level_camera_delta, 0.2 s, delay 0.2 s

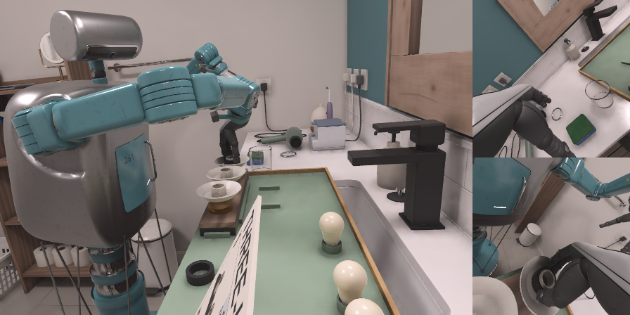R -38 258 900, 1 100 0, -36 1 93, 42, tips 14 18 124, 24 75 125, 6 75 125. L -3 142 1177, 0 100 0, -99 0 11, 96, tips 15 12 123, 21 -106 124, 4 -106 125. Base. Camera 368, -3 28 96, 100 9 0

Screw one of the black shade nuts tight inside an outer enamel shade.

R500499501501535500485t504526493i498486497m500486496 L500500500
